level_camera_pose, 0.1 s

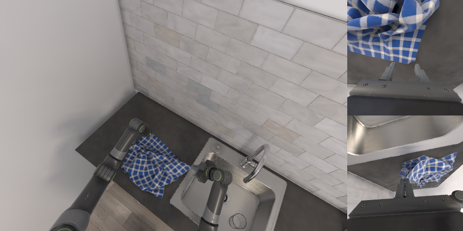R 167 968 315, -49 75 45, -67 0 -74, 2. L -110 1032 552, 19 94 28, -83 0 56, 53. Camera 1267, 5 83 56, 100 -6 0
R542742329451575545433500426002 L472758388519594528417500556053

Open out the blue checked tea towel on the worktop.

R542742329451575545433500426000 L477765391
